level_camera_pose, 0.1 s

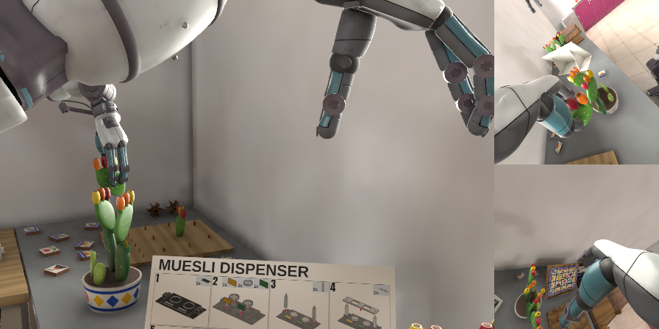R 152 69 550, 10 99 -3, 95 -10 -28, 119, tips 21 -14 152, 30 130 154, 6 130 155. L -348 342 1427, 6 100 7, -55 -2 83, 9, tips 22 -43 153, 34 -74 155, 9 -72 154. Camera 629, 0 21 98, 100 -1 0
R538517388510599497595490472119t500500500i500500500m500500500 L413585607506600507445498583009t500500500i500500500m500500500

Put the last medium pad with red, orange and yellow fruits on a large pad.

L410585602507600505471497596000t501490497i499505499m500505498
